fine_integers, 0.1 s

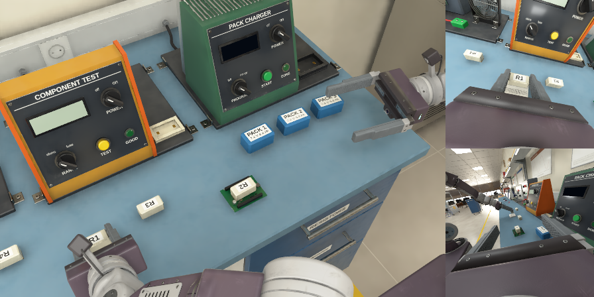R 440 -127 151, 25 97 -7, 97 -25 4, 110. L 483 395 64, 82 -1 -58, 0 -100 0, 49. Camera 48 388 793, 53 -32 -78, -51 -86 0
43982,-12702,15086,-14371,-11574,-13775,11000,48348,39545,6365,27869,-55,14417,4872

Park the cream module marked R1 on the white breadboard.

43971,-12716,15088,-14365,-11577,-13784,11000,47918,40071,4793,27870,-57,14418,3891
